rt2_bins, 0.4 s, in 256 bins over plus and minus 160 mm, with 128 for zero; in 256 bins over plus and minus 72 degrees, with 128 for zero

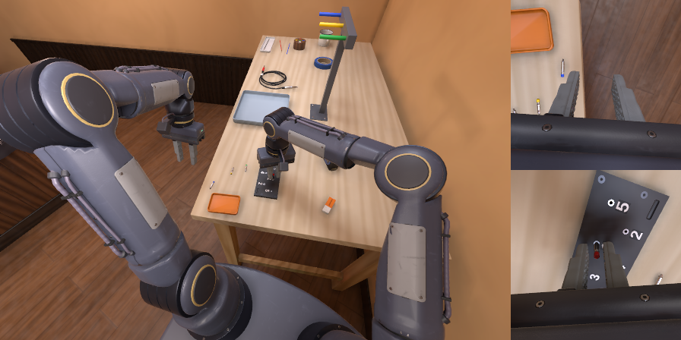R 470 158 38, -1 0 -100, -61 80 0, 16. L 348 405 132, -26 -4 -96, -14 99 0, 36. Camera 41 33 626, 56 26 -79, 41 -91 0

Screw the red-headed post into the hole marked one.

0 127 128 128 128 127 129 255 128 128 128 128 128 128 172
